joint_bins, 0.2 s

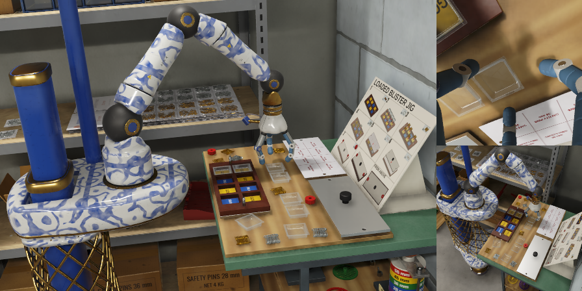R joints -33 38 -25 102 21 46 -31, 514 119 55, -1 0 -100, 87 50 -1, 78, tips 0 -47 147, 40 23 147, -40 24 146. Torso joints 542. Base. Camera 195 -1430 766, 8 92 -39, 99 -12 -6

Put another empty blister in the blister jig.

129 131 129 128 129 126 127 141 128 128 128 128 128 128 128 128 128 128 128 128 128
